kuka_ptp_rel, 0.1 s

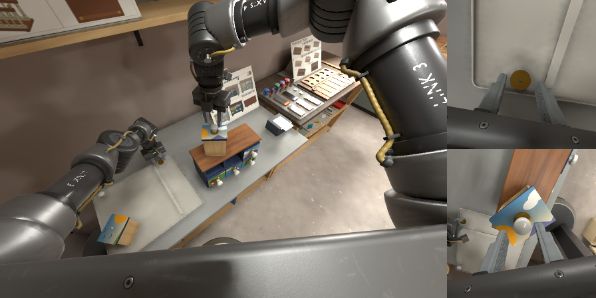R joints 118 -5 -120 83 -60 32 -154, 540 0 402, 0 0 -100, -45 -89 0, 40. L joints 66 9 -129 18 -50 28 -31, 628 330 30, 0 0 -100, -52 86 1, 43. Torso joints 908. Base. Camera 124 -5 795, 59 -5 -81, -8 -100 0

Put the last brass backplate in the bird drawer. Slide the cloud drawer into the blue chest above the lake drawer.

R: PTP_REL {A1 -0.03, A2 -0.02, A3 -0.06, A4 -0.09, A5 0.00, A6 0.03, A7 -0.08}
L: PTP_REL {A1 -0.07, A2 -0.23, A3 -0.90, A4 -0.38, A5 0.46, A6 0.81, A7 0.53}
